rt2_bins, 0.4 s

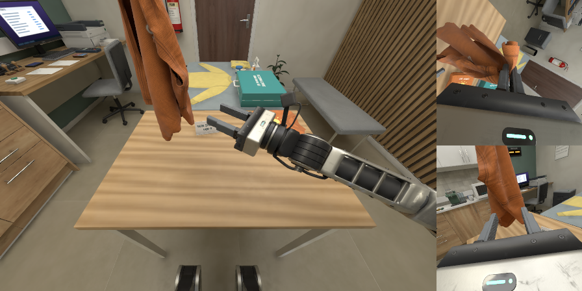R 422 0 251, 51 85 8, 86 -52 3, 50. L 475 159 530, 65 24 -72, 67 29 69, 5. Base. Head 0 46. Camera 121 0 453, 70 0 -72, 0 -100 0

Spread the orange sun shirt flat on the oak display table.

0 134 136 117 141 122 124 139 128 127 128 123 139 163 255 128 128 128 128 128
